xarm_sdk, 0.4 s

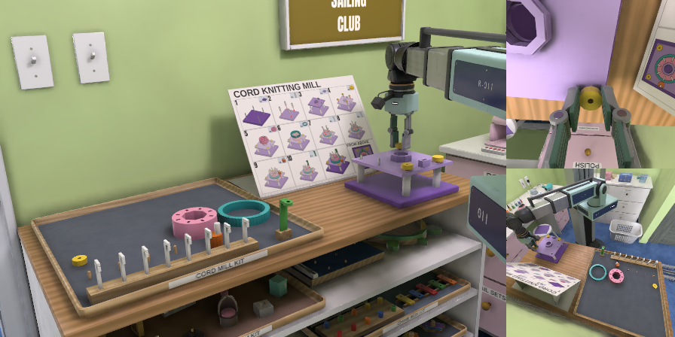R 115 -656 102, -1 0 -100, 63 -78 -1, 24. Base. Camera 471 619 421, 3 -96 -28, -100 -2 -5
arm.set_servo_cartesian([115.4, -655.8, 102.2, -179.7, 0.3, 39.0])
arm.set_gripper_position(213)
base.move(0.0, 0.0, 0.0)

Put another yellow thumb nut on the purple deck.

arm.set_servo_cartesian([115.5, -655.9, 101.1, -180.2, 0.3, -22.6])
arm.set_gripper_position(0)
